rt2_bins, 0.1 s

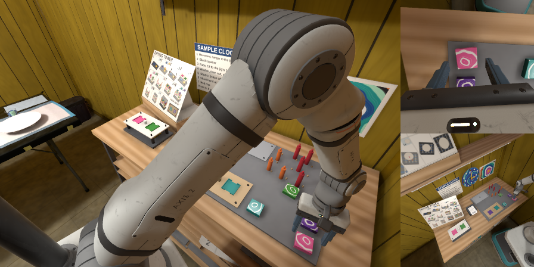R 499 -188 75, -16 -6 -99, -37 93 0, 67. Camera 114 -206 660, 46 63 -63, 79 -61 -4

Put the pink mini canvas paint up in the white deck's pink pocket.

0 128 128 128 128 128 128 100
